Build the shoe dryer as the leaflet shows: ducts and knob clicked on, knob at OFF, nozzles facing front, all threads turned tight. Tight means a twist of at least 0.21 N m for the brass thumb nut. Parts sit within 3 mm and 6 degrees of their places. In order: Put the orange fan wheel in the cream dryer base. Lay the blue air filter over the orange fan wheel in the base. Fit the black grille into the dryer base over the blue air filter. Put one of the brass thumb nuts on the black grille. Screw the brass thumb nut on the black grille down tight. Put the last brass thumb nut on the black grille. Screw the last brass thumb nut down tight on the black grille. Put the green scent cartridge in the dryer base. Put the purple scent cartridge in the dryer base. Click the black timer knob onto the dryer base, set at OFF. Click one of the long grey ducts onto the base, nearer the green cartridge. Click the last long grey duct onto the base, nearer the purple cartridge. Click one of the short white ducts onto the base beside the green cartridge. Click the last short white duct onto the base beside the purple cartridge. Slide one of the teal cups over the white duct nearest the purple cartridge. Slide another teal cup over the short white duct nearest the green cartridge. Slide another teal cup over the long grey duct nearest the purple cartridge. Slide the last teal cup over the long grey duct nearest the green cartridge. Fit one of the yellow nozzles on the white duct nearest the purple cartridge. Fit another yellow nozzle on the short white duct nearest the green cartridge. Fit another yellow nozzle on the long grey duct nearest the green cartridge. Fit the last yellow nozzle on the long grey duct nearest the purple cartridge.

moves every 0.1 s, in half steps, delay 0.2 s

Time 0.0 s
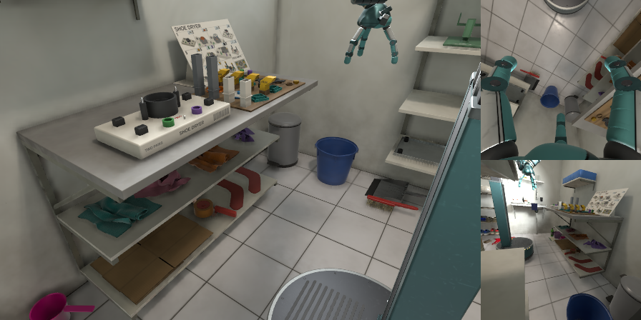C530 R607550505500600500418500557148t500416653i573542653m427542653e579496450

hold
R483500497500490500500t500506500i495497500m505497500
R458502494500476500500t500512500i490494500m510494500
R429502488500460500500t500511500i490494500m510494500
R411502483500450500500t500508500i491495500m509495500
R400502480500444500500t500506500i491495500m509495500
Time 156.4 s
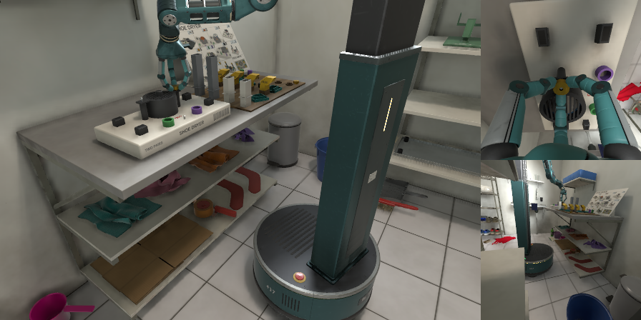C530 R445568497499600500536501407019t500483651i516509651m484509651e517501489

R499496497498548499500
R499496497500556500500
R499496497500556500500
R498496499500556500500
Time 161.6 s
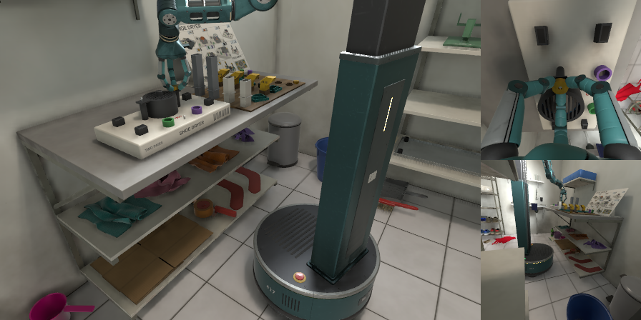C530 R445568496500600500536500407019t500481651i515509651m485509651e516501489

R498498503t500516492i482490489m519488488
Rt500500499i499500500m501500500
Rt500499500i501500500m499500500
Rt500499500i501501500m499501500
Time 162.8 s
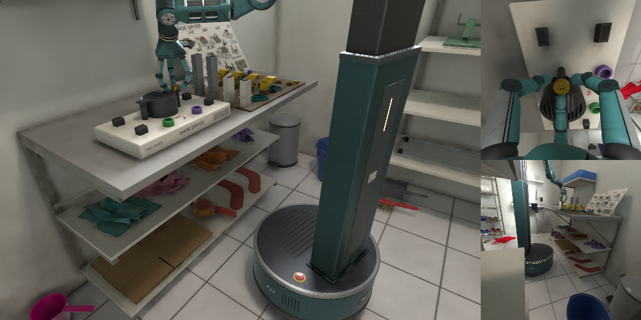C530 R445568497500600500535500406040t500472652i525514652m475514652e516501489

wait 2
Rt500506500i496498500m504498500
R503498499t500512500i491495500m509495500
Rt500512500i490494500m510494500
Rt500505500i491495500m509495500
Rt500500499i496498500m500500499
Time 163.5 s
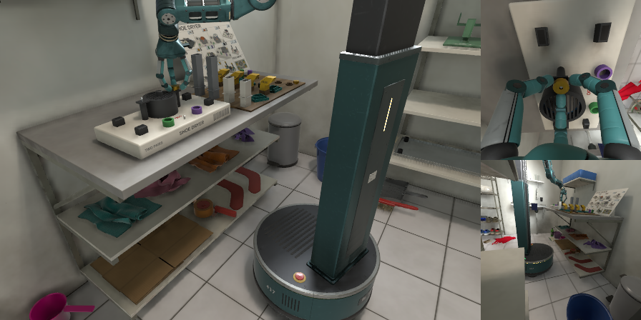C530 R445568497500600500535500406027t500479653i520511652m481511652e516501489

R500502500502504501500t500513494i486492492m515491492
R500502500502524501500t500525486i473485480m528484480
R500500500500544500500t500527485i471483478m530482478
R500500500500554500500i472484480m530483479
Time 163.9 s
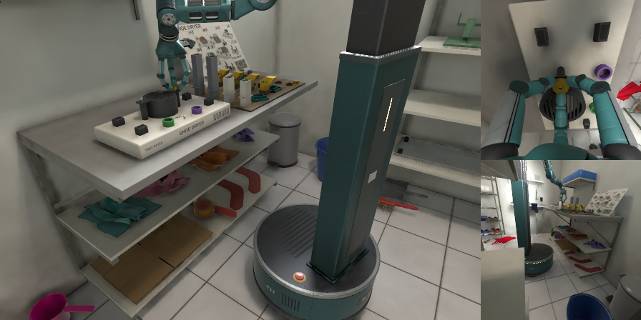C530 R445568497500600500532501405021t500481652i516509652m483510652e516501489

R501498498500554500500t500527484i468481475m531482476
R504498498500534500500t500528482i463479470m533480474
R504498498498514499500t500530481i461477467m534480472
Rt500529481i462478468
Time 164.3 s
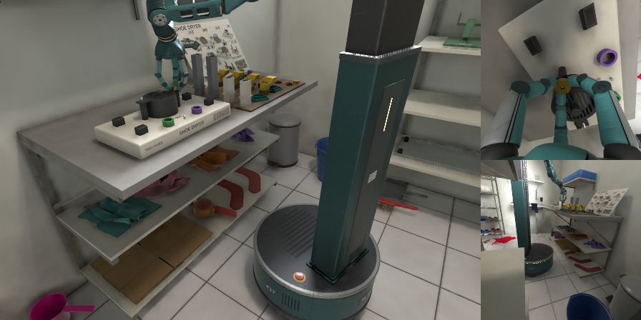C530 R445568497500600501497501400019t500484652i518510652m485509651e509495488

hold
Rt500523487i469482479m528484481
Rt500508497i488493495m510494495
Rt500499500i500500501m499500500
Rt500499500i501500500
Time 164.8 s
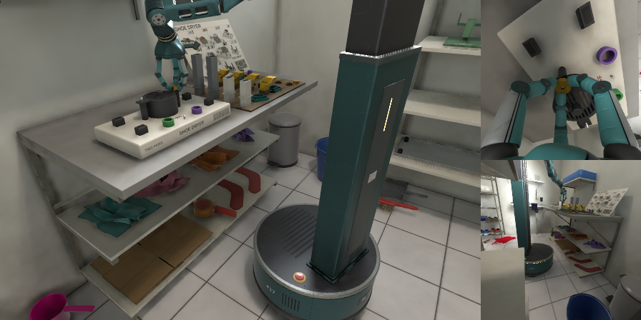C530 R445568497500600500495500400020t500484651i518510652m485509651e507494488

Rt500499499i501501499m499500499
Rt500499499i502501499m499500499
Rt500495500i505503500m496502500
Rt500491500i506503500m492505501
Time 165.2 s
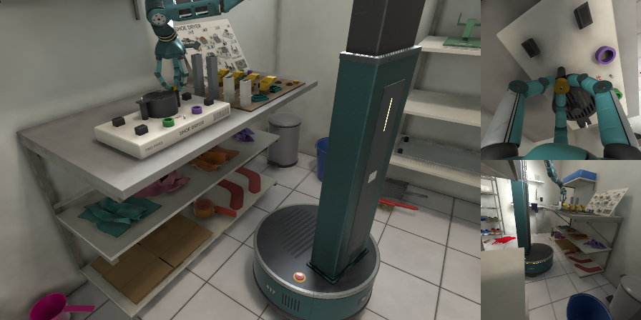C530 R445568497500600500494500400025t500480652i519511653m482510652e507494488

Rt500491500m493504501
Rt500496500m497502501
hold
hold
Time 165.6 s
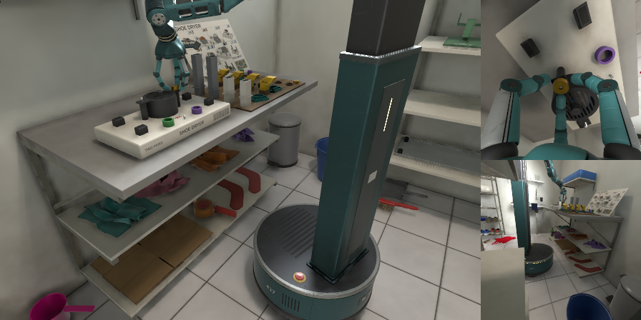C530 R445568497500600500494500400041t500471652i525514652m475514652e507494488

R500476500
R506452501500502500500
R537446517500510500500
R572456535500518500500
R602476551497526501500
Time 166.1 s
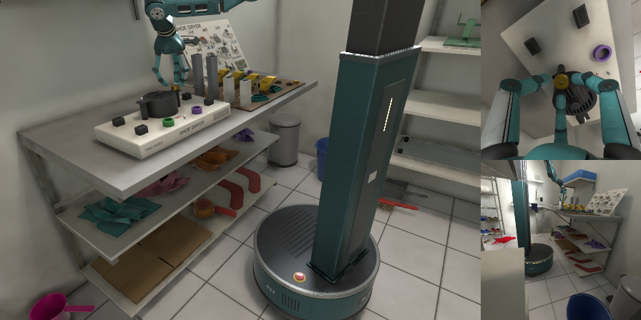C530 R445563497500600500494500400041t500471652i525514652m475514653e509495488

R619494563497532501500
R621504575499532506500
R616506582502530513500
R616504582503528511500
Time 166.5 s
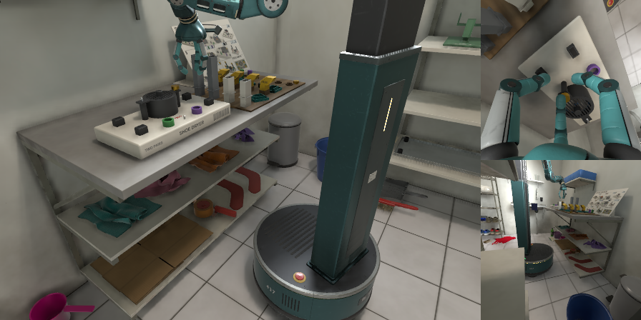C530 R464557507498600499476498403041t500471652i525514652m475514653e527507494

R620502577502530508500
R622504569500532504500
R625504564500532500500
R628504554499534497500
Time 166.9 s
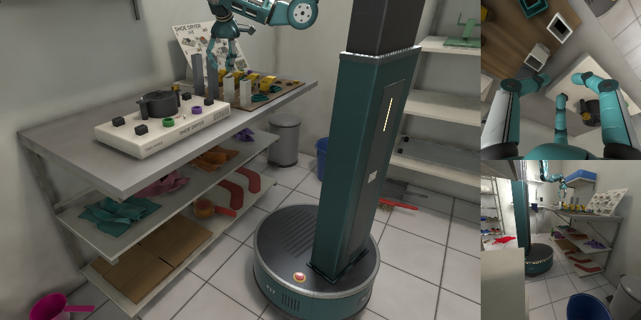C530 R489557524489599501456496410041t500471652i525514652m475514653e551515498

R632504545497536494500
R634506537493538491500
R635506530492538493500
R638506530492540493500
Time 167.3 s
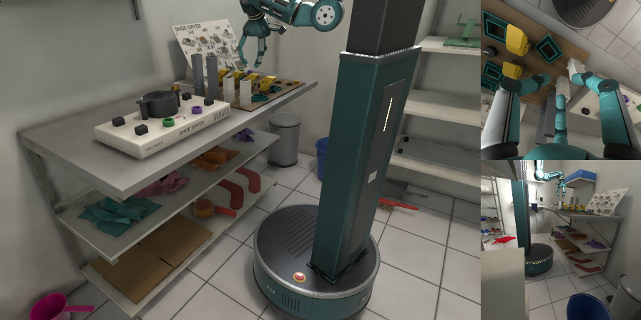C530 R516558536490599501435494424041t500471652i525514652m475514653e569516494

R637504531492540493500
R634504537495538497500
R633504543498534499500
R634504544501534498500
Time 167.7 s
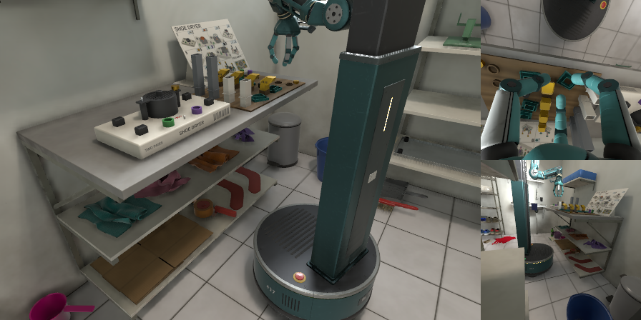C530 R546559542493600497416492447041t500471652i525514652m475514653e574515484

R634504544501534498500
R635506542499534497500
R638504541499534497500
R639504540500534500500
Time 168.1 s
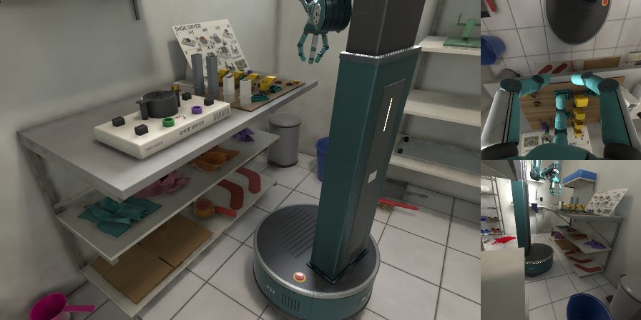C530 R574559551490600498405490470041t500471652i525514652m475514653e565515483

R638504537500536500500
R638504537500536500500
R638502537499534497500
R639502535499534497500
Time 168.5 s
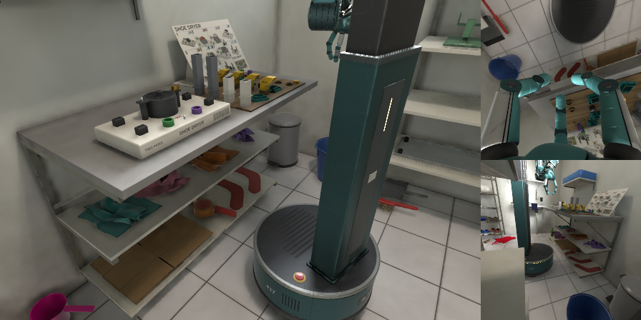C530 R602560559488599500401488495041t500471652i525514652m475514653e566516499

R639502532500534500500
R634504532500532500500
R622508530500530500500
R587526521501522498500
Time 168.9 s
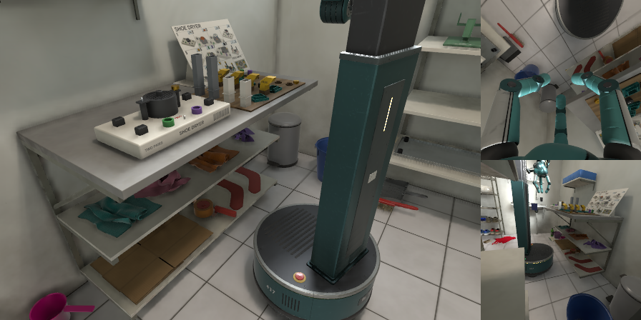C530 R632561566488599502403487520041t500471652i525514652m475514653e581512517

R550540513501512498500
R519530507501506498500
hold
hold
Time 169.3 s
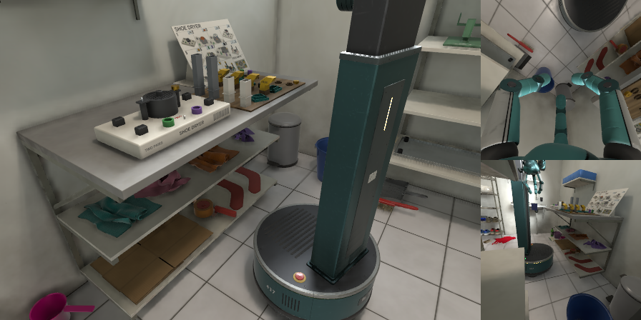C530 R651566570487599504407486535041t500471652i525514652m475514653e595505527

hold
hold
B500500506
B500500516
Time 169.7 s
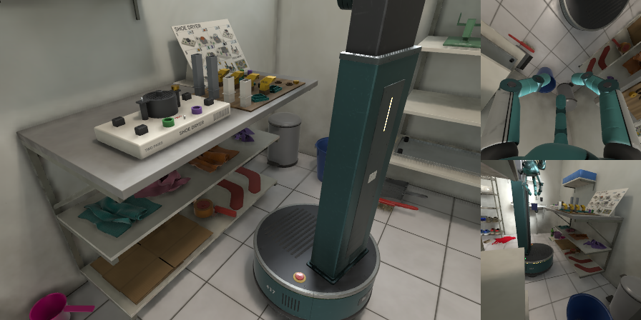C530 R651567571488599505408487536041t500471652i525514652m475514653e596504527

B500500529
B500500540
R497500501 B500500551
B500500560
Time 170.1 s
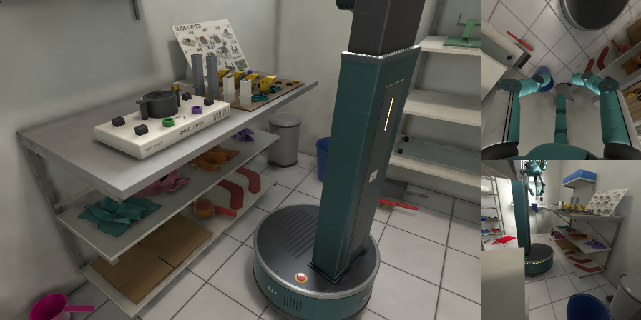C530 R648567574488599504406487532041t500471652i525514652m475514653e594504528

B500500567
B500500572
B500500576
B500500578
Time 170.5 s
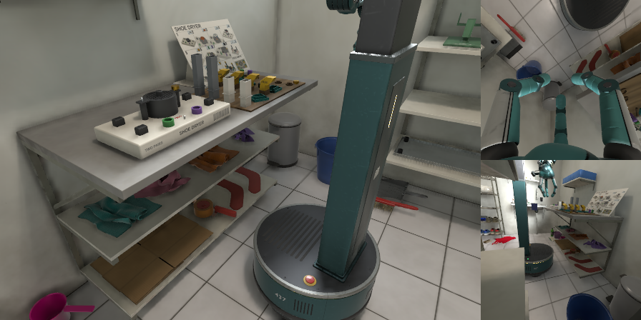C530 R633567583487599503402487518041t500471652i525514652m475514653e585504530

B500500579
B500500578
B500500575
B500500570
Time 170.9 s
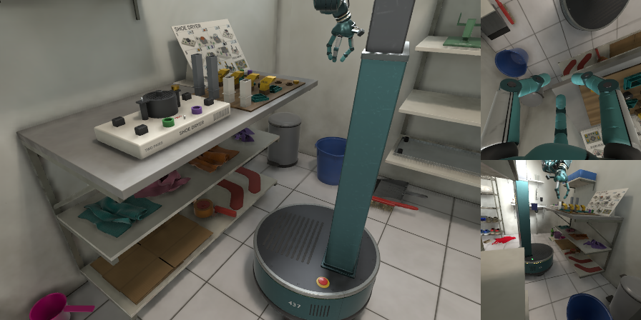C530 R605568594487599499401487493041t500471652i525514652m475514653e574504531

B500500563
B500500555
B500500545
B500500535
